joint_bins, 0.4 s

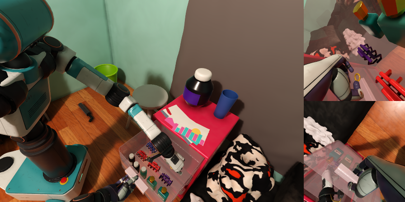R joints 1 26 4 120 59 -58 138, 511 -183 245, 71 71 1, 1 0 -100, 9, tips 15 33 122, 21 59 122, 4 54 124, -13 57 120, -28 62 108. L joints 72 -2 -73 47 31 -53 9, 695 -66 128, 5 34 -94, -75 64 19, 13, tips 18 -26 104, 17 -70 106, 6 -36 86, -9 -31 76, -19 -32 70. Torso joints 124. Camera 548 -412 904, 3 74 -67, 100 1 5

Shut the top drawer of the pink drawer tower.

128 128 128 128 128 128 128 0 128 128 128 128 128 128 128 128 128 128 128 128 128 125 127 135 143 137 186 129 85 143 34 128 128 128 128 128 128 128 128 128 128 128 128 128 128 128 128
